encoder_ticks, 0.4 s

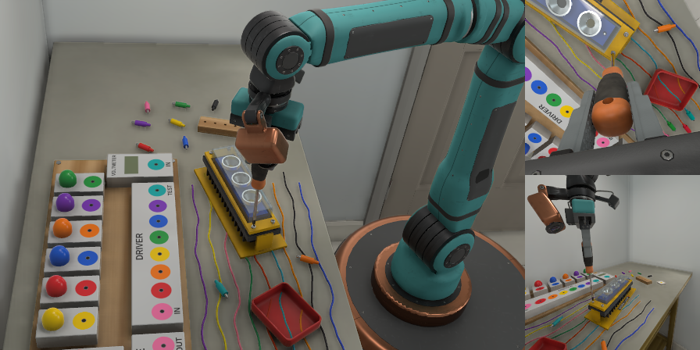R joints -21 -3 92 0 92 -42, 581 205 230, 0 0 -100, -90 44 0, 30. Camera 772 1084 971, -17 -74 -65, -99 13 10
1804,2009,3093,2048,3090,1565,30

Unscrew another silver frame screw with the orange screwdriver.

1806,2007,3095,2049,3086,2240,21
